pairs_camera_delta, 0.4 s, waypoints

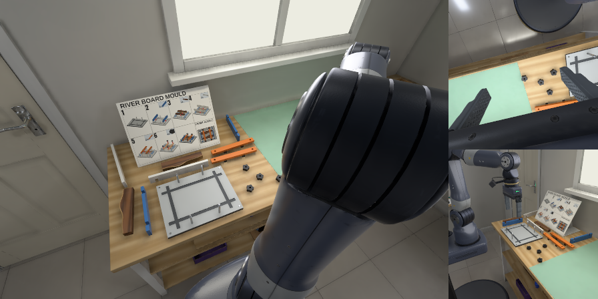R 273 -10 558, 0 71 71, -91 30 -30, 110. Base. Camera 1524, 0 -71 -71

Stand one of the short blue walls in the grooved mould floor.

position x=-22 y=+7 z=+7 grip=-40 | base forward=+0 left=+0 turn_left=+0.0
